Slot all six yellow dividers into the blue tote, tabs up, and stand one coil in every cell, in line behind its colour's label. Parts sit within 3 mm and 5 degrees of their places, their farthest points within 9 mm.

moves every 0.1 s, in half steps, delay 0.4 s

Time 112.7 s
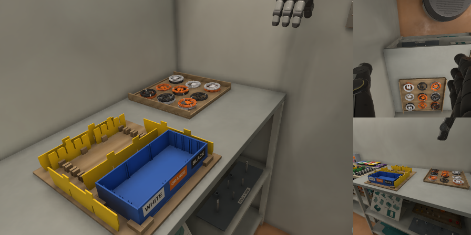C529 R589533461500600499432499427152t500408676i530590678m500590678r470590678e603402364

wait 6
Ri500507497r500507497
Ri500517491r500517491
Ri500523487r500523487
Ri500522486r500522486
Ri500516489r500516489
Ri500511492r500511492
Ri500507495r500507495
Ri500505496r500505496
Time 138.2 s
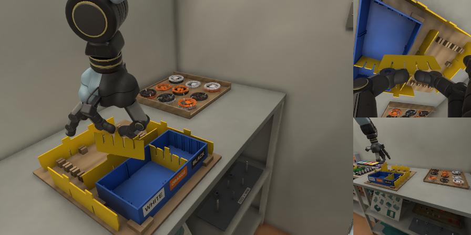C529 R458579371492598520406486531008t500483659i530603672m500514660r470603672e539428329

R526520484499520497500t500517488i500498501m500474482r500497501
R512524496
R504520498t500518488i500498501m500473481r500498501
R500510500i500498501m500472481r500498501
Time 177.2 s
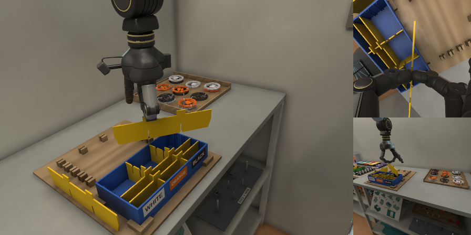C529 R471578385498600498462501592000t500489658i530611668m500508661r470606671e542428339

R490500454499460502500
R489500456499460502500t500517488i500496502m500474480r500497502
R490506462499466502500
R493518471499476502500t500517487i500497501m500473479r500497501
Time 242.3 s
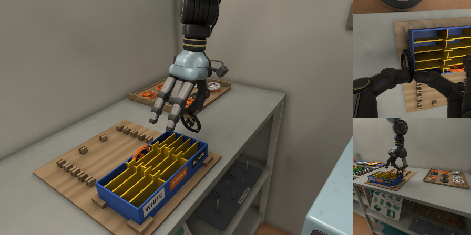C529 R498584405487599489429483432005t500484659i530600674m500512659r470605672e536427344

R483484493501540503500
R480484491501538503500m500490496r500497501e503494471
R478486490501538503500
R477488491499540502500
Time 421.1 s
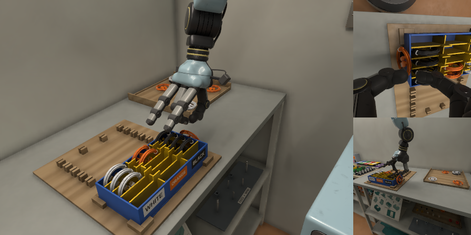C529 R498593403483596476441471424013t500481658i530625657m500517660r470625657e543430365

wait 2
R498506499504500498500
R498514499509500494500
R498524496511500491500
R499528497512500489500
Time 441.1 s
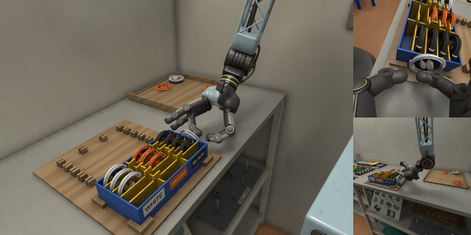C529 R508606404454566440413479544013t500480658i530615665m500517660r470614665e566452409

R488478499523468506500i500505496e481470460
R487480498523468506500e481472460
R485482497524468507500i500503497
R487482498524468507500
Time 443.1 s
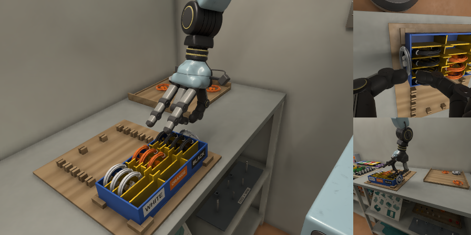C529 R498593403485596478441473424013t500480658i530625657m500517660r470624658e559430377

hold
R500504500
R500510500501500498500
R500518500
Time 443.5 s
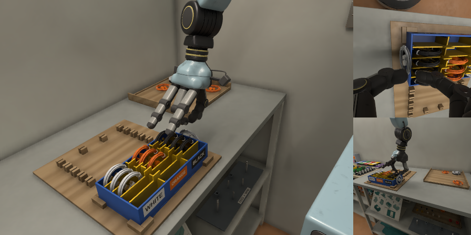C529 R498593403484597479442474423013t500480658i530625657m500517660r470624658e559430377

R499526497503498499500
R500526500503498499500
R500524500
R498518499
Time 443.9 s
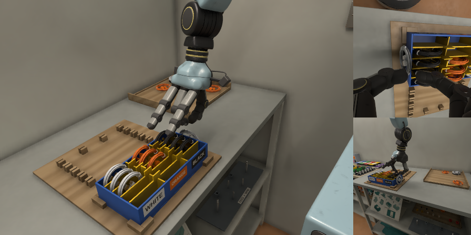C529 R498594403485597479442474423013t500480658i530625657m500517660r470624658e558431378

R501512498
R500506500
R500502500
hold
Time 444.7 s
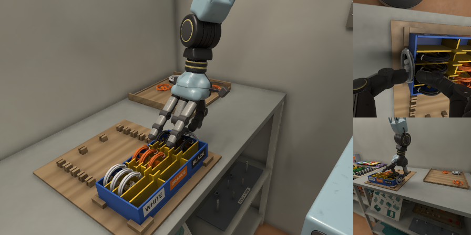C529 R497600402485597480443476422013t500480658i530625657m500517660r470624658e555433381

Rt500505500m500495500
Rt500499500m500499500
Rt500501498i500497502m500495497r500499500
R502500501i500493506r500497503
R503494502t500503498i500493506m500495497r500496503
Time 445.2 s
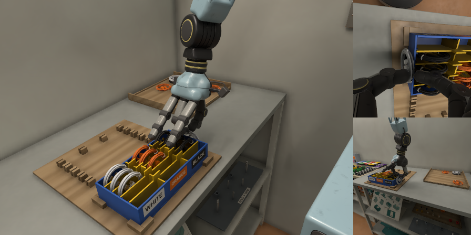C529 R498600402485597480443476422006t500484658i530625657m500513660r470624658e555433381

R504484505m500495498r500498502
R507466507501502498500t500504499i500492506m500495498r500497502
R508450510t500504498i500492506m500494497r500494505
R504434505500506500500t500505498i500492505m500493497e521468449
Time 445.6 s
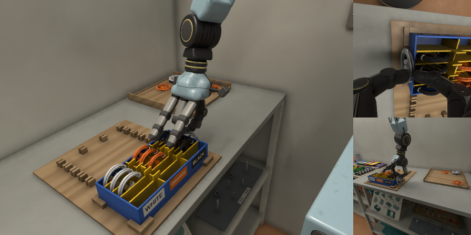C529 R498600403485597480443476422005t500483657i530621660m500512660r470620661e556433381

R501428498498512499500t500506497i500493504m500492496r500493505
R495436489498522499500i500494504m500491495r500497502
R491452482500532500500t500507497i500493504m500490495r500498501
R488464472500538500500t500507496i500493504m500489494r500496503
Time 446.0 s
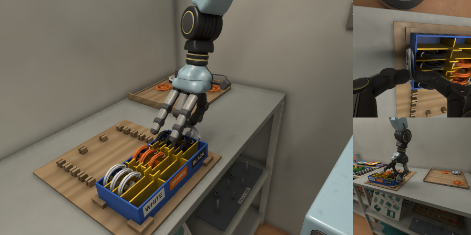C529 R499593404486597481442476422004t500484658i530612667m500512660r470616664e559428374

R482468463500540500500t500508496i500493503m500488494r500494504
R477470452498540499500i500494503m500488493r500494504
R472474446498542499500i500495503r500498501
R469478439500540500500i500496502r500498501
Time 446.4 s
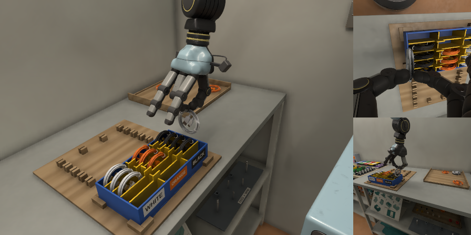C529 R498581402483597484429476434004t500484658i530604672m500512660r470611668e563422362

R467480436500540500500
R466482430499540502500i500498501r500497502
R463486428499540502500
R462490425499540502500
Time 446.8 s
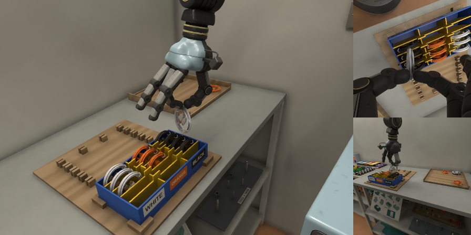C529 R493575392480597489413477457004t500484658i530597675m500512660r470606671e565419351

R460492428500542500500
R463496430498540499500
R465498434497538501500
R469502439499538502500
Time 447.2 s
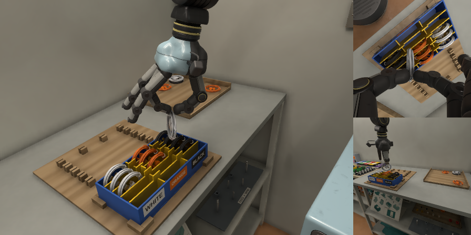C529 R486572378477597496404477483004t500484658i530595676m500512660r470604673e565416340

R470504442499538502500
R472508446500538500500
R474512453500540500500
R479514461500542500500
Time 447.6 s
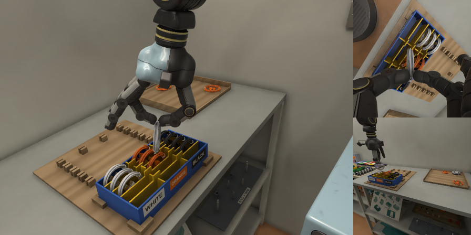C529 R478571365477597502403477511004t500484658i530595676m500512660r470603673e563416334

R482516466498542499500
R487524474498536499500
R491530482500528500500
R497532491500518500500
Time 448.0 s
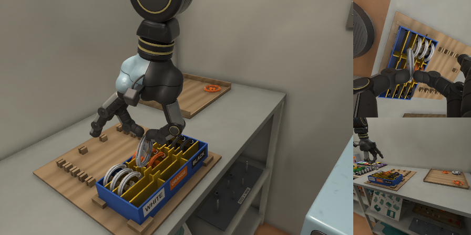C529 R473573355479597508410477537004t500484658i530595676m500512660r470603673e558417329

R499528497
R500520500
hold
hold
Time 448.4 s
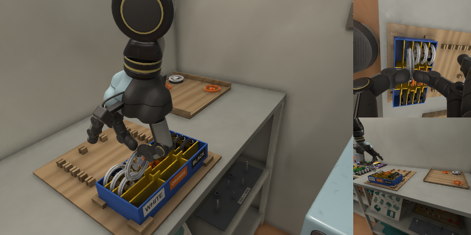C529 R470578350482598513421478557004t500484658i530595676m500512660r470603673e551419326

R502498501
hold
hold
R503496502
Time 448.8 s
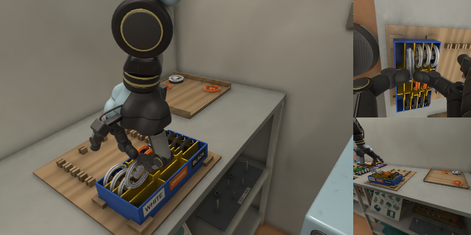C529 R470582350482598513422478558004t500484658i530595676m500512660r470603673e548420326

R520478516
R542460531
R568466550
R578490559
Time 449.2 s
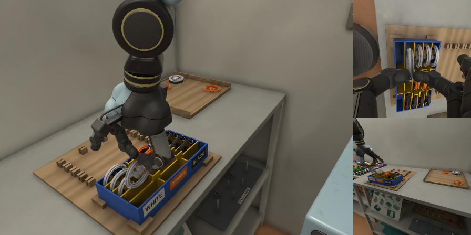C529 R470582350482598513422478558004t500484658i530595676m500512660r470603673e549419326

R570522556502502501500
R555540543
R534534524501500498500
hold
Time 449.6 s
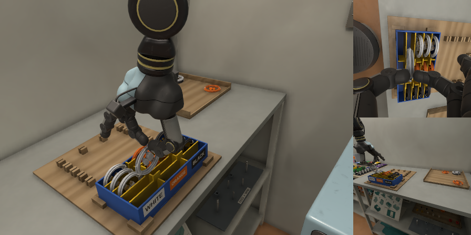C529 R480576357482597513422478558004t500484658i530595676m500512660r470603673e561416328

hold
hold
hold
R493504507497500493500
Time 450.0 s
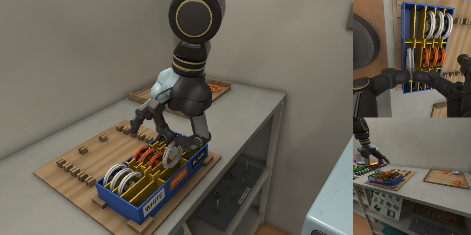C529 R490582365481597513422477558004t500484658i530595676m500512660r470603673e560416331

R486510510494500488500
R486518510492500490500
R492524504
R499532502498500499500
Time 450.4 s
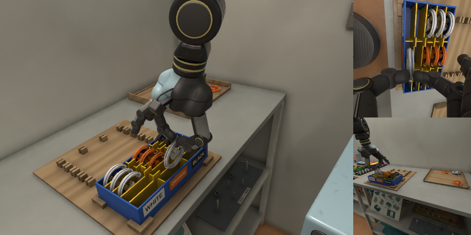C529 R490582364482597513422478558004t500484658i530595676m500512660r470603673e559417331

R499540502
R499548502
R500546500
R501540498
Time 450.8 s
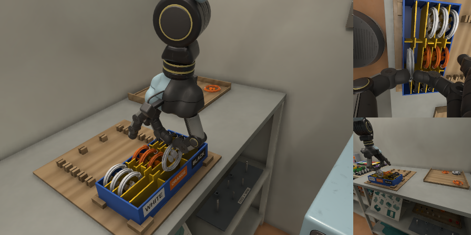C529 R488586366487599510421484559004t500484658i530595676m500512660r470603673e551419335

R500532500
R502522501
R502512501
hold
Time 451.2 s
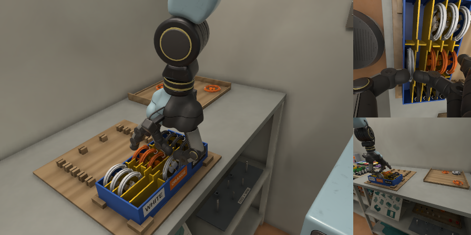C529 R487595366488599509421485559004t500484658i530595676m500512660r470603673e542423338

hold
hold
Rt500506497m500491495
Rt500502499m500497499
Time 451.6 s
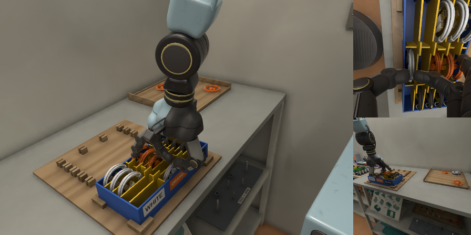C529 R487599366488599509421485559004t500484658i530595676m500512660r470603673e539425339

Rt500499500m500501500
hold
Rt500498500m500501500
R500502500t500498500m500502500
Rt500498500
R500496500
R500488500i500502499r500501499
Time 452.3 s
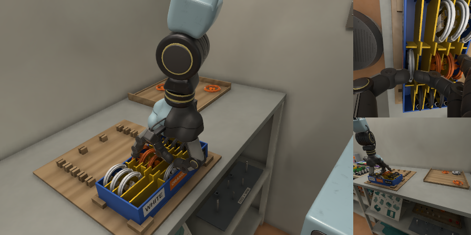C529 R487599366488599509421485559005t500484658i530595676m500513660r470603673e539425339

R501476498t500501500i500510495m500501500r500507495
R495466497t500499500i500517491m500502500r500512492
R470458487502500504500i500519489m500503500r500514490
R442458474504500508500i500516489r500514490
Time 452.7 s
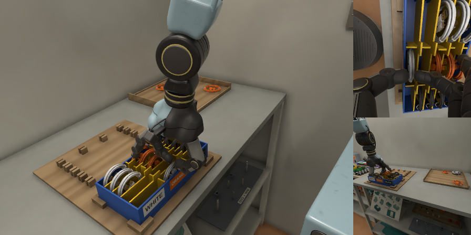C529 R487599366488599509421485559009t500482658i530595676m500514660r470603673e539424339

R420468464506500509500i500511491r500510491
R413484461507500507500i500509492r500507494
R416504463506500509500i500507494r500504496
R428516467508498510500
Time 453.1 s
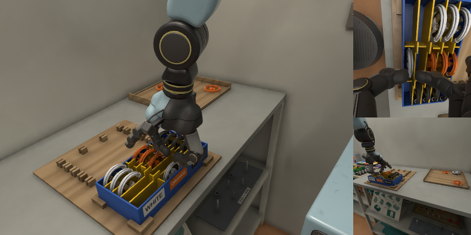C529 R484592364486598510421483559011t500482658i530613667m500516660r470615665e545421334

R458516480
R483506493502500504500
Rr500501500
hold
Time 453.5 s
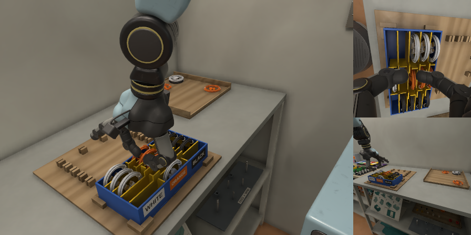C529 R467590357481597514422476558013t500481658i530623658m500517660r470623658e537424326

R501500498
R500504500501500503500
R501510503504500505500
R501520503508500510500
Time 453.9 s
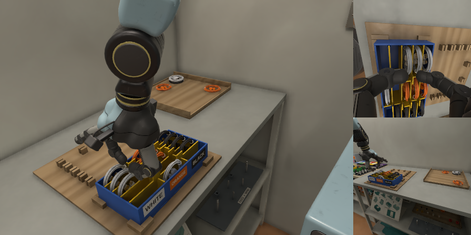C529 R463591356478596516423473557013t500481658i530625657m500517660r470625656e535425324

R497528501510500514500
R499530502509500511500
R499526502505500506500
R499520502
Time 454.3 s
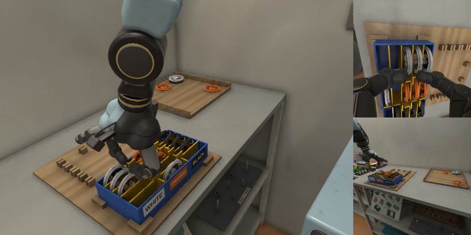C529 R463592356476595518423470557013t500481658i530625657m500517660r470625657e533426321

R502514501
R502508501
hold
hold
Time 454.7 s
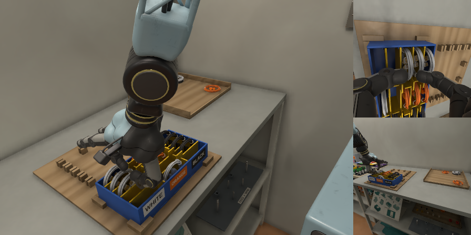C529 R463598356470593522425463555013t500481658i530625657m500517660r470625657e527430314

R500500500
hold
hold
hold
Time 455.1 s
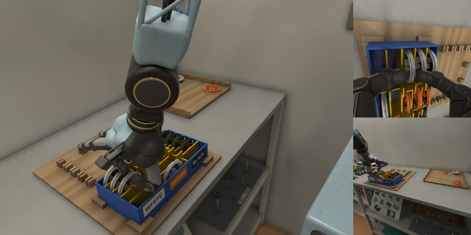C529 R463599356470593522426463555013t500481658i530625657m500517660r470625657e525430314

hold
hold
hold
hold
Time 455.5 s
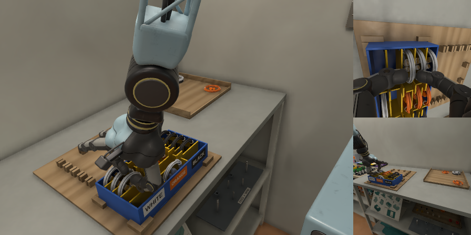C529 R463599356470593522426463555013t500481658i530625657m500517660r470625657e525430314

hold
hold
hold
Rt500503500m500497500
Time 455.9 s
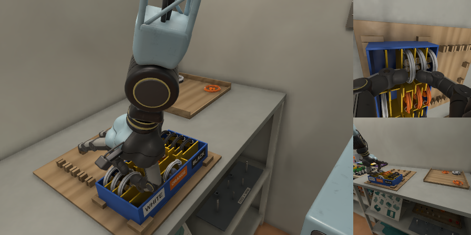C529 R463599356470593522426463555013t500481658i530625657m500517660r470625657e525430314

Rt500505500m500495500
Rm500495500
Rt500504500m500495500
Rt500499500m500499500
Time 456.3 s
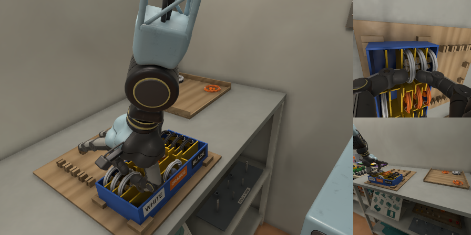C529 R463599356470593522426463555013t500481658i530625657m500517660r470625657e525430314

Rt500501498i500498502m500495497r500499501
Rt500502498i500494505r500496503
R502498501498500496500t500503498i500493506m500494497r500495504
R502492501496500492500t500504498i500492506r500495505
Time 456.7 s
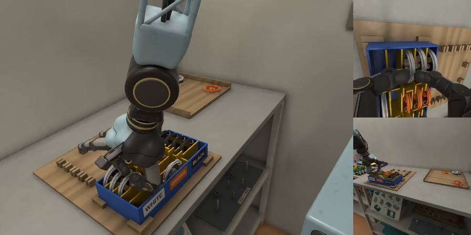C529 R463599356470593522426463555005t500485658i530625657m500513661r470625657e525430314

R501484503491500489500i500492506m500493497r500492506
R500476500488500486500t500505497i500492506m500493496r500492506e527484555
R499466502489500488500i500492505m500492496r500492506e533482547
R501460498492500490500t500506497i500492505m500491495r500492505
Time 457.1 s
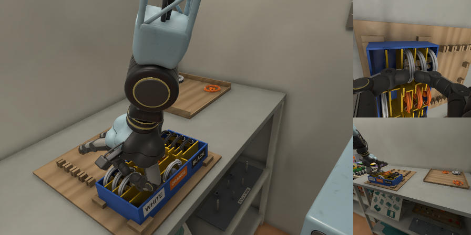C529 R463599356471593521425464556005t500484658i530619662m500512660r470621660e526430316

R500450500496500492500i500493504r500492505
R500446500t500507496i500493504m500490494r500493504
R500440500t500508496i500493504m500489494r500492505
R516444491i500493504m500488494r500492504
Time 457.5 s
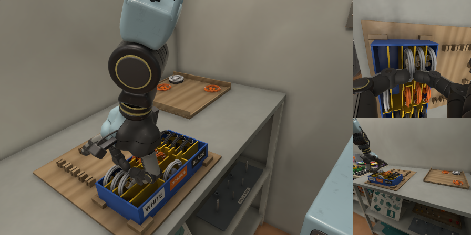C529 R463594356479597515422474558004t500484658i530609669m500512660r470612667e533426325

R539446471i500494503r500493504
R561468455
R564508450i500497501m500488493r500496502
R551534462
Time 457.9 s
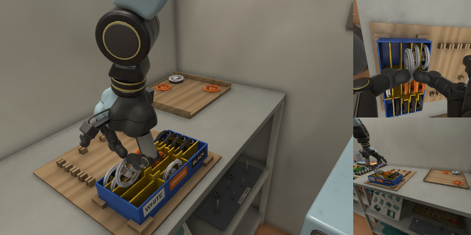C529 R463583356482597514422477558004t500485658i530601673m500512660r470603672e543421325

R525528481
hold
hold
hold
